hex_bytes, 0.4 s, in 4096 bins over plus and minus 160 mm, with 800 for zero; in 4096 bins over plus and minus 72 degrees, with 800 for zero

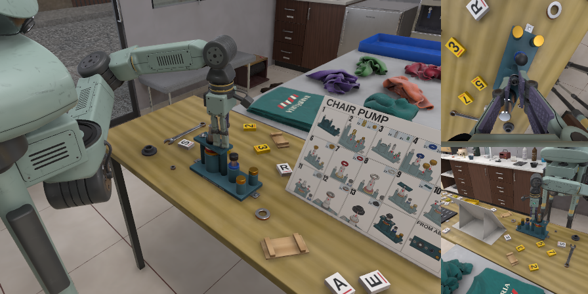R -4 460 755, 1 100 0, -41 0 -91, 15. Base. Camera 598, -1 54 84, 100 2 0

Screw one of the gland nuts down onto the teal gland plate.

80E7F57CF8027FBA6BE54800800800
